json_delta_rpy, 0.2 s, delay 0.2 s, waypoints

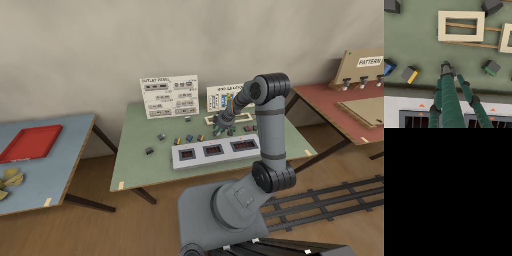R 523 -109 45, 24 8 -97, 73 -67 13, 52. Base. Camera 15 155 761, 62 -11 -78, -17 -99 0

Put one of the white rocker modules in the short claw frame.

{"arm": {"position": {"x": -17.2, "y": 40.6, "z": 58.4}, "rotation": {"roll": -0.4, "pitch": 2.0, "yaw": -17.9}, "grip": 0.39}, "base": {"forward": 0.0, "left": -0.4, "turn_left": 0.0}}
